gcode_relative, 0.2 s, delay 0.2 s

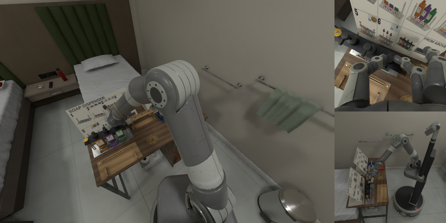R 535 471 173, 34 45 -82, 81 -59 1, 14, tips 0 -20 175, 30 94 176, 0 18 177, -30 94 176. Base. Camera 20 151 822, 67 -6 -74, -8 -100 0

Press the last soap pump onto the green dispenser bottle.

G91 G1 X0.4 Y0.1 Z-6.0 A0.0 B0.0 C0.0 S0.0
M100 (thumb) 0.0 -5.1 3.1
M100 (middle) 0.0 8.8 7.8
